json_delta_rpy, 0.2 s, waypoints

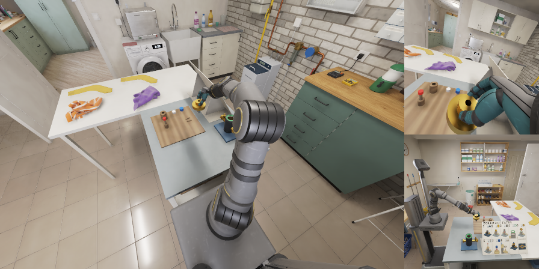R 566 -130 245, 22 45 -87, 95 -31 8, 29, tips 12 18 104, 17 59 105, 4 60 105. Base. Head -26 50. Camera 9 124 695, 58 -28 -77, -44 -90 0

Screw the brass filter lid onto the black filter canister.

{"arm": {"position": {"x": -61.1, "y": -107.0, "z": -1.8}, "rotation": {"roll": 0.0, "pitch": 0.1, "yaw": 6.5}, "grip": 0.18, "thumb": {"thumb_x": 5.0, "thumb_y": 25.0, "thumb_z": -8.0}, "index": {"index_x": -0.6, "index_y": -16.7, "index_z": -5.1}, "middle": {"middle_x": 0.4, "middle_y": -6.7, "middle_z": -2.3}}, "base": {"forward": -0.1, "left": -0.4, "turn_left": 0.0}, "head": {"pan": 0.1, "tilt": 0.0}}
